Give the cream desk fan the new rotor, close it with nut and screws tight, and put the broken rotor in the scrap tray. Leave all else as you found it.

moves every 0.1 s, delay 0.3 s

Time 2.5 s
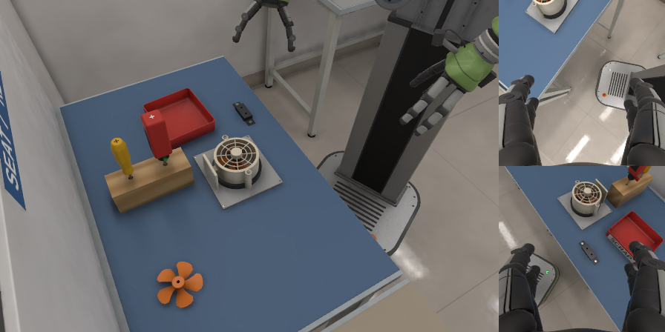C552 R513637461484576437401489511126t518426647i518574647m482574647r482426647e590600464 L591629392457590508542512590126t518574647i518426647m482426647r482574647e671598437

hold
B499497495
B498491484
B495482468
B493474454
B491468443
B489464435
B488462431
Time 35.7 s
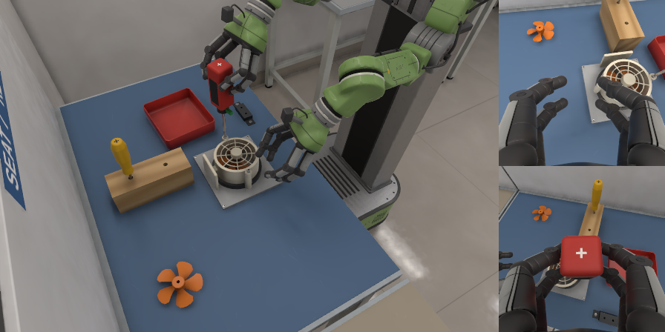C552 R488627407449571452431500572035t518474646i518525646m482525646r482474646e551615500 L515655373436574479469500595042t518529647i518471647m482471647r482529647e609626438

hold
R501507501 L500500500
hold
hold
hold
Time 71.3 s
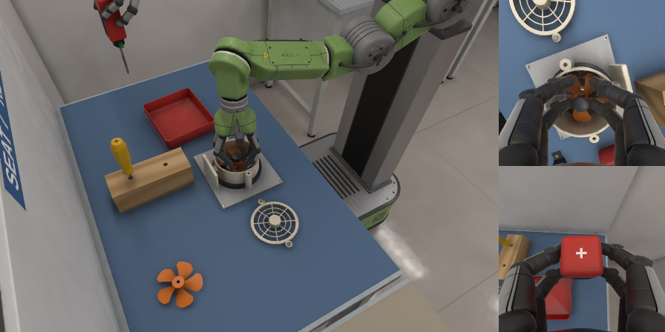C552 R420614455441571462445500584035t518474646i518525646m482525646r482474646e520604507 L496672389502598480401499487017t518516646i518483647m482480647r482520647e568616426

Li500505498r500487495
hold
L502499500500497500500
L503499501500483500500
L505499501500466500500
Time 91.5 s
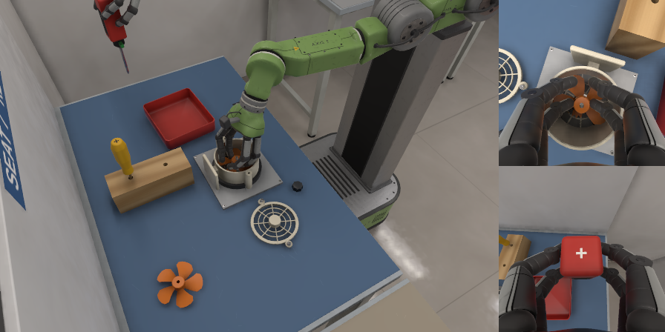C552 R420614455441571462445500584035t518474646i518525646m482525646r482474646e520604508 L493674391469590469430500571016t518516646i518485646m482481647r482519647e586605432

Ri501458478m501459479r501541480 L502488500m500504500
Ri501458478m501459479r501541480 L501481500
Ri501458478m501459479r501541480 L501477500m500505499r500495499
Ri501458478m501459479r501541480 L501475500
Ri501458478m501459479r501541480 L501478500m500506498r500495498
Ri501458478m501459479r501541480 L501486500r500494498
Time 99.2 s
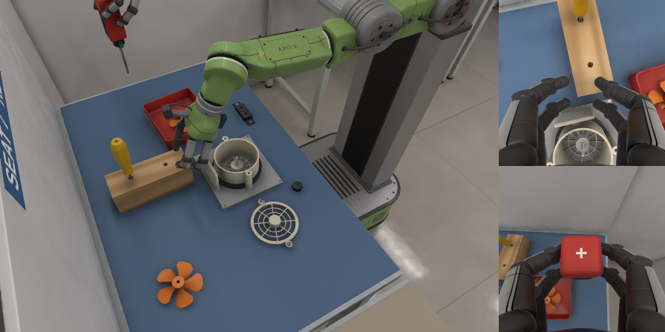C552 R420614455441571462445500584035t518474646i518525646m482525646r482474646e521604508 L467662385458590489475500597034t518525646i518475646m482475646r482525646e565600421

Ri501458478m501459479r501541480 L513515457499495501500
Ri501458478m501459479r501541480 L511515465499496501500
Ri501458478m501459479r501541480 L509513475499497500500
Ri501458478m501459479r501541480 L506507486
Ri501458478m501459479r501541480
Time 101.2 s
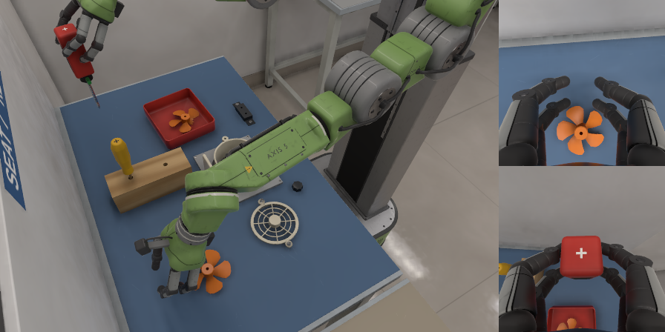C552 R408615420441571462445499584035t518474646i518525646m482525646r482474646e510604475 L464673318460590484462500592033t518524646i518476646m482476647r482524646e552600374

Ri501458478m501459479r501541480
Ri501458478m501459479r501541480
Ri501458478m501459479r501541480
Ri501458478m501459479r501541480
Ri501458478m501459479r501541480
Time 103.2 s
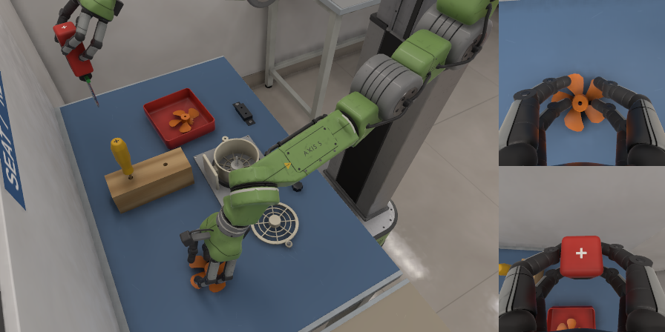C552 R408614421441571462445499584035t518474646i518525646m482525646r482474646e509604474 L480681325459590483461500592030t518523646i518477646m482477646r482523646e566609381

Ri501458478m501459479r501541480 Lt500499500i500501500m500501500r500499500
Ri501458478m501459479r501541480 Lt500496500i500504500m500505500r500496500
Ri501458478m501459479r501541480
Ri501458479m501459479r501541480 Lt500496500i500504500m500505500r500496500
Ri501458479m501459479r501541480 Lt500499499m500502499
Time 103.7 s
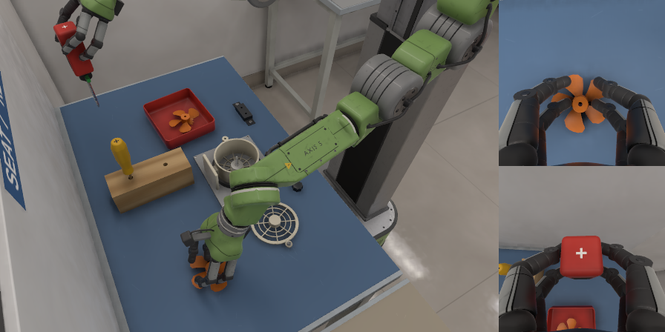C552 R408614421441571462445499584035t518474646i518525646m482525646r482474646e509604474 L480681325459590483461500592029t518522646i518477646m482478646r482522646e566609381

Ri501458478m501459479r501541480 Lt500496499i500506498m500507498r500493498
Ri501458478m501459479r501541480 Lt500495498i500508497m500509496r500491496
Ri501458478m501459479r501541480 Lt500495499i500508498m500510497r500490497
Ri501458478m501459479r501541480 Li500505499r500490497
Ri501458478m501459479r501541480
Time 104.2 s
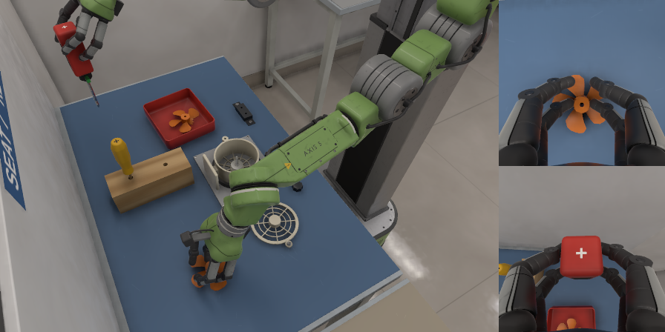C552 R408614421441571462445499584035t518474646i518525646m482525646r482474646e509604474 L480681325459590483461500592017t518517645i518484645m482481646r482519646e566609381

Ri501458479m501459479r501541480 Lt500499500
Ri501458479m501459479r501541480 Lt500504502i500493503m500501501r500499501
Ri501458478m501459479r501541480
Ri501458478m501459479r501541480 Lm500502500r500498500
Ri501458478m501459479r501541480
Ri501458478m501459479r501541480 Lm500504499r500496499
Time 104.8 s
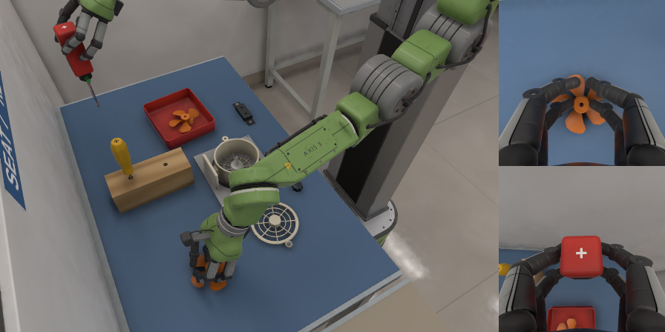C552 R408614421441571462445499584035t518474646i518525646m482525646r482474646e509604474 L480681325459590483461500592007t518513645i518490644m482482646r482518646e566609381

Ri501458479m501459479r501541480
Ri501458479m501459479r501541480 Lm500504499r500496499
Ri501458478m501459479r501541480 Lm500505499r500495499
Ri501458478m501459479r501541480 L501495500
Ri501458478m501459479r501541480 L501490500
Ri501458479m501459479r501541480 L501485500m500505498r500494498
Ri501458479m501459479r501541480 L501484501m500506498
Ri501458478m501459479r501541480 L501489501
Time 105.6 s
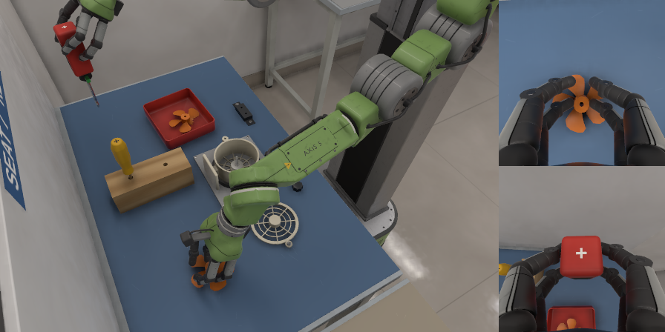C552 R408614421441571462445499584035t518474646i518525646m482525646r482474646e509604474 L480680325459590483461500592018t518517647i518483647m482481647r482519647e566609381

Ri501458478m501459479r501541480 L501495501r500494498
Ri501458478m501459479r501541480 Lm500507498
Ri501458479m501459479r501541480 Lr500493498
Ri501458479m501459479r501541480
Ri501458478m501459479r501541480 L501493506
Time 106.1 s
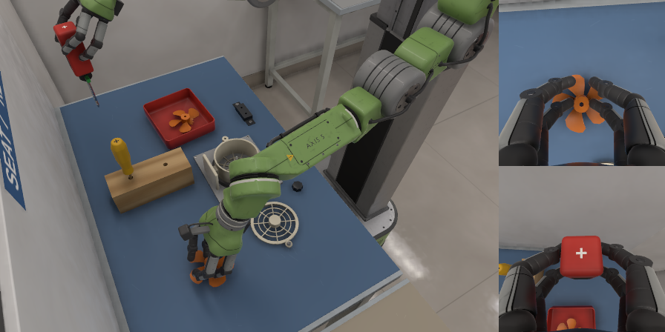C552 R408614421441571462445499584035t518474646i518525646m482525646r482474646e509604474 L480675325459590483461500592018t518517647i518483647m482481647r482518647e567607382

Ri501458478m501459479r501541480 L501486513m500508497
Ri501458478m501459479r501541480 L501481525r500492497
Ri501458479m501459479r501541480 L501480536500501499500
Ri501458479m501459479r501541480 L502480542m500508497
Ri501458478m501459479r501541480 L501481544501501499500m500509497
Ri501458478m501459479r501541480 L501483544r500491497e509499516
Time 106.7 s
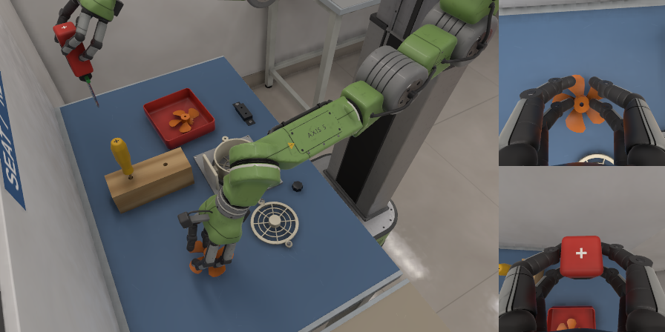C552 R408614421441571462445499584035t518474646i518525646m482525646r482474646e509604474 L480670331459590483461500592018t518517647i518483647m482482647r482518647e569606385

Ri501458478m501459479r501541480 L501485543501501499500
Ri501458479m501459479r501541480 L501496533
Ri501458479m501459479r501541480 L501508519m500510497
Ri501458478m501459479r501541480 L501509508
Ri501458478m501459479r501541480 Lr500490497
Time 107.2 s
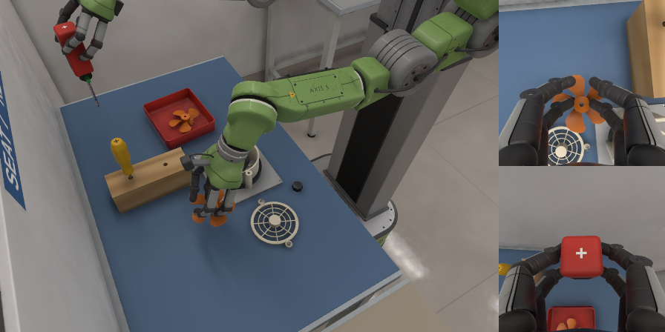C552 R408614421441571462445500584035t518474646i518525646m482525646r482474646e509604473 L480660354460590483462501593018t518517647i518483647m482482647r482518647e576605396

Ri501458478m501459479r501541480 L501500500
Ri501458479m501459479r501541480
Ri501458479m501459479r501541480 Lm500511497
Ri501458478m501459479r501541480 Lr500489497 B498498500
Ri501458478m501459479r501541480 B490491500
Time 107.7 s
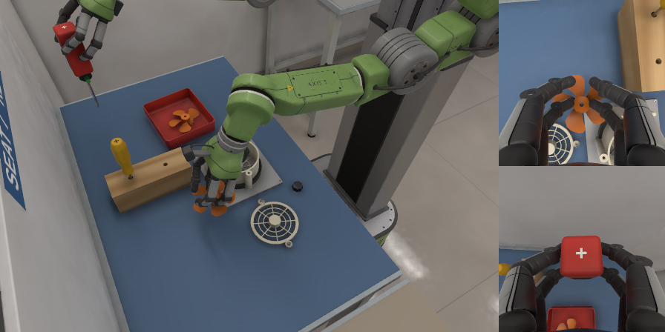C552 R408614421441571462445500584035t518474646i518525646m482525646r482474646e509604473 L480663359461591484463500593018t518517647i518483647m482482647r482518647e577606397

Ri501458478m501459479r501541480 Lr500489496 B478480501
Ri501458479m501459479r501541480 L503497505 B468471501
Ri501458479m501459479r501541480 Lr500488496 B462465500
Ri501458478m501459479r501541480 Lm500512496 B460464500
Ri501458478m501459479r501541480 B463467501
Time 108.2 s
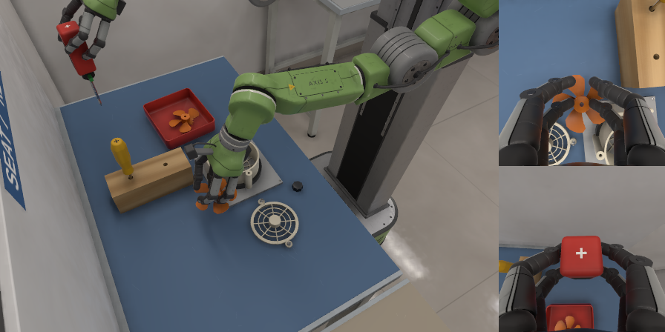C552 R409615424441571462445499584035t518474646i518525646m482525646r482474646e511604479 L481664363461591485463499593018t518517647i518483647m482482647r482518647e579606403

Ri501458478m501459479r501541480 B471473501
Ri501458478m501459479r501541480 Lr500488496 B482483500
Ri501458479m501459479r501541480 Lm500513495 B493494500
Ri501458479m501459479r501541480
Ri501458478m501459479r501541480
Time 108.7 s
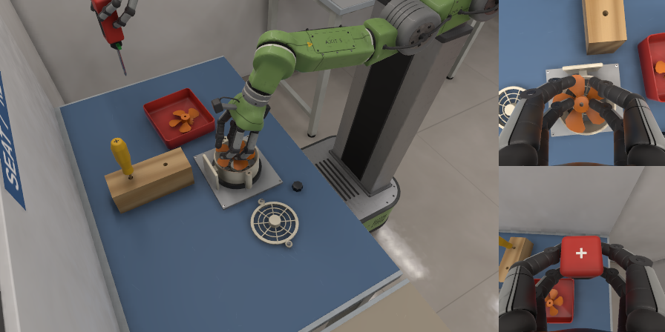C552 R420613454441570461445500584035t518474646i518525646m482525646r482474646e519604504 L492662391460590483463501593018t518517647i518483647m482482647r482518647e588606428

Ri501458478m501459479r501541480
Ri501458478m501459479r501541480 Lm500513495r500487495
Ri501458479m501459479r502541480
Ri501458479m501459479r502541480
Ri501458478m501459479r502541480
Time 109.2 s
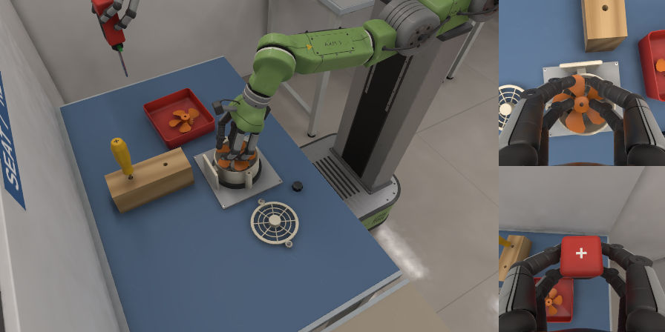C552 R419615452441571462445499583035t518474646i518525646m482525646r482474646e520604506 L492664390461591484462500593018t518517647i518483647m482482647r482518647e589606430

Ri501458478m501459479r502541480 Lm500514495
Ri501458478m501459479r502541480 Lr500486495
Ri501458479m501459479r502541480
Ri501458479m501459479r502541480
Ri501458478m501459479r502541480 Lm500514494
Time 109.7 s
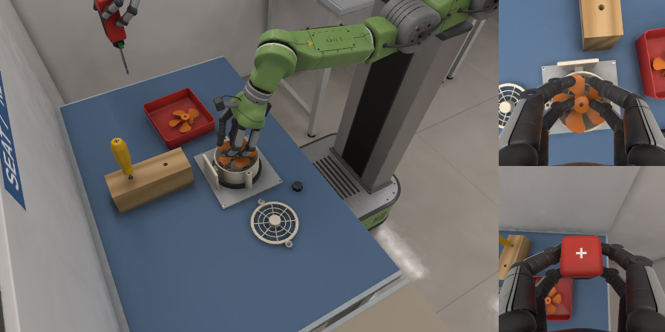C552 R420614454441571461445500584035t518474646i518525646m482525646r482474646e520604506 L492663392461591484463500593018t518517647i518483647m482482647r482518647e589606430

Ri501458478m501459479r502541480 L502500502
Ri501458478m501459479r502541480 L502502502499500501500
Ri501458479m501459479r502541480 L502505502
Ri501458479m501459479r502541480 L502507502m500515495r500485495
Ri501458478m501459479r502541480 L502506501
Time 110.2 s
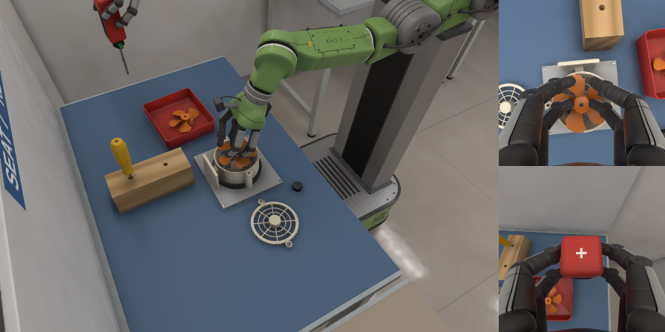C552 R420614454441571461445500584035t518474646i518525646m482525646r482474646e520604506 L492663392461590484463500593018t518517647i518483647m482482647r482518647e589606430

Ri501458478m501459479r502541480 L501504500r500485494
Ri501458478m501459479r502541480 L501503500
Ri501458479m501459479r502541480 L501503500
Ri501458479m501459479r502541480 L502504500
Ri501458478m501459479r502541480 L502506500m500516494
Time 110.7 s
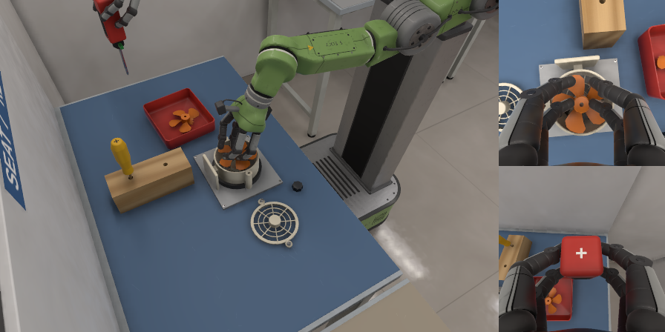C552 R420614454441571462445500584035t518474646i518525646m482525646r482474646e520604506 L492666392460590483463500593018t518517647i518483647m482482647r482518647e590607431

Ri501458478m501459479r502541480 L502507501
Ri501458478m501459479r502541480 L501507501r500485494
Ri501458479m502459479r502541480 L501508501
Ri501458479m502459479r502541480 L501507500m500517494
Ri501458478m502459479r502541480 L502506500
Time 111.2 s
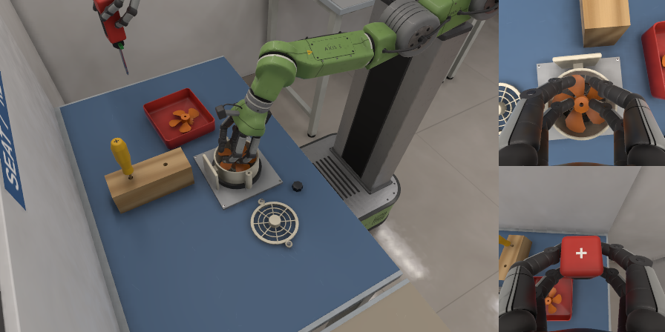C552 R420614454441571462445500584035t518474646i518525646m482525646r482474646e520604506 L492669392460590483462501593018t518517647i518483647m482482647r482518647e590608431

Ri501458478m502459479r502541480 L502504500r500484494
Ri501458478m502459479r502541480 L501503501
Ri501458479m502459479r502541480 L501502501
Ri501458479m502459479r502541480
Ri501458478m502459479r502541480
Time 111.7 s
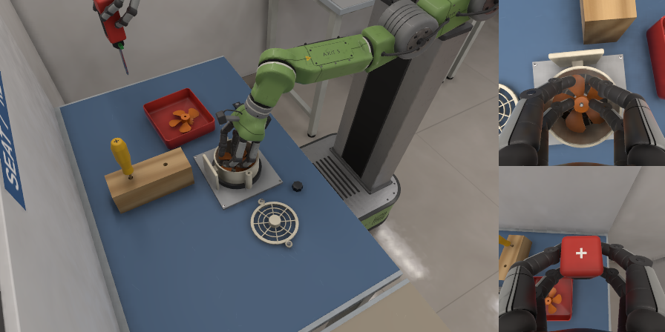C552 R420614454441571462445500584035t518474646i518525646m482525646r482474646e520604506 L492674392460590483463501593018t518517647i518483647m482482647r482518647e589610431

Ri501458478m502459479r502541480 Lm500518494
Ri501458478m502459479r502541480
Ri501458479m502459479r502541480
Ri501458479m502459479r502541480 Lt500504500i500496500m500514494r500488495
Ri501458478m502459479r502541480 Lt500509500i500491500m500508495r500493496
Ri502458478m502459479r502541480 Lt500508500m500507495r500495496
Ri502458478m502459479r502541480 Lm500506496r500496497
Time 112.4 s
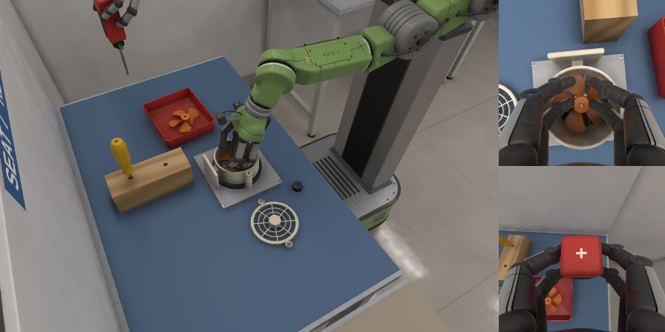C552 R420614454441571462445500584035t518474646i518525646m482525646r482474646e520604506 L492674392460590483463501593018t518517647i518483647m482482647r482518647e589610431

Ri502458479m502459479r502541480 Lm500505497r500497498
Ri502458479m502459479r502541480 Lm500503498r500498499
Ri502458478m502459479r502541480 Lm500502499r500500499
Ri502458478m502459479r502541480 Lm500501499r500501499
Ri502458478m502459479r502541480 Lm500500499r500502500
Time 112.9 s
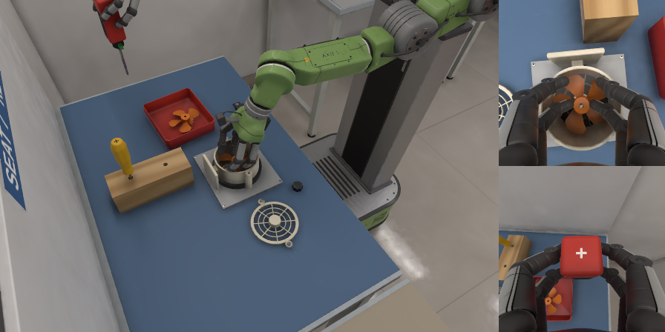C552 R420614454441571462445500584035t518474646i518525646m482525646r482474646e520604506 L492674392460590483463501593035t518526647i518475647m482481645r482519645e589610431

Ri502458479m502459479r502541480 L502499500m500499500r500502501
Ri502458479m502459479r502541480 Lm500498501r500503501
Ri502458478m502459479r502541480 Lm500497502r500504502
Ri502458478m502459479r502541480 Lm500496502r500504501
Ri502458478m502459479r502541480 L501500501r500505502
Ri502458479m502459479r502541480 Lm500496501
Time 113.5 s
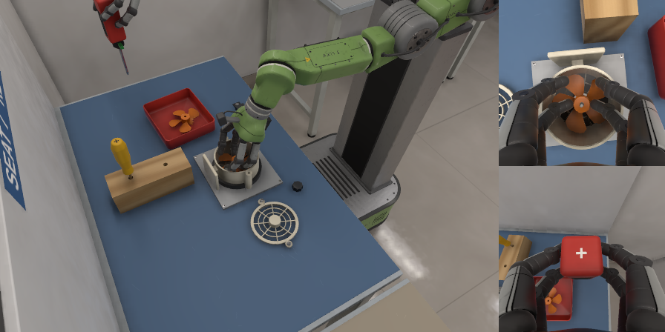C552 R420614454441571462445500584035t518474646i518525646m482525646r482474646e520604506 L492674392460590483463501593035t518526647i518475647m482480644r482521645e589610431

Ri502458479m502459479r502541480 Lr500504501
Ri502458478m502459479r502541480 Lm500496501r500504501
Ri502458478m502459479r502541480
Ri502458478m502459479r502541480
Ri502458479m502459479r502541480 L502491501499503499500m500497501r500504501
Ri502458479m502459479r502541480 L503479501498508497500
Ri502458478m502459479r502541480 L508473499496519493500m500499500r500501500
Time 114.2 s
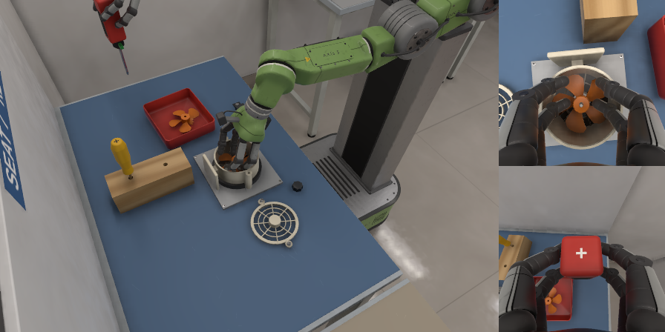C552 R420614454441571462445499584035t518474646i518525646m482525646r482474646e520604506 L492674393460590483463501593035t518526647i518475647m482475646r482524647e589610431

Ri502458478m502459479r502541480 L518476497494531489500m500501500r500499499
Ri502458478m502459479r502541480 L525483496493538487500r500498499
Ri502458479m502459479r502541480 L528491495494541487500
Ri502458479m502459479r502541480 L529497495496542488500
Ri502458478m502459479r502541480 L529501495498542489500i500499500
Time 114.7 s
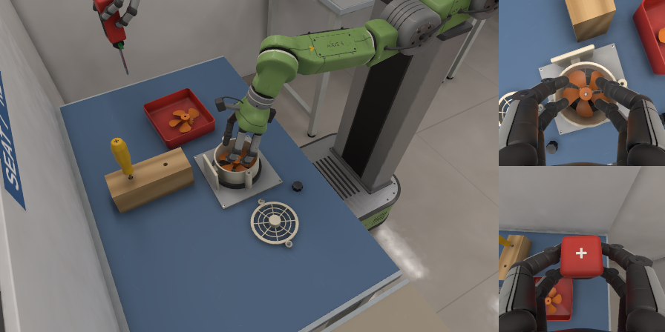C552 R420614454441571462445500584035t518474646i518525646m482525646r482474646e520604506 L496665392465593488490509599035t518526647i518475647m482473647r482527647e590606430

Ri502458478m502459479r502541480 L529504494499542490500
Ri502458478m502459479r502541480 L529505494500543492500
Ri502458479m502459479r502541480 L530507494501543493500
Ri502458479m502459479r502541480 L531510493502543494500
Ri502458478m502459479r502541480 L531513492504543495500
